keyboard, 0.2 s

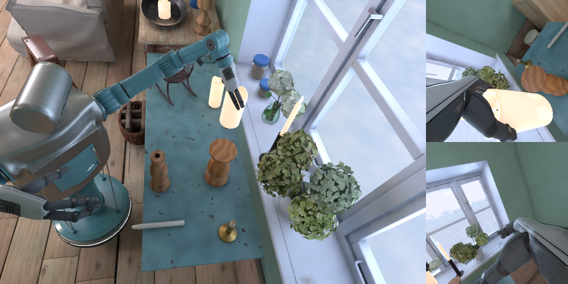R -231 549 257, 64 42 65, 73 -7 -68, 96, tips 15 -12 123, 21 106 124, 4 106 125. L 173 712 746, 40 91 13, -30 0 95, 79, tips 17 -1 125, 21 -96 127, 4 -95 125. Camera 1898, 10 80 59, 99 -12 0

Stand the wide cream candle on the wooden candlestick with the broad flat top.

L> a10 r2 s46 q2 x15
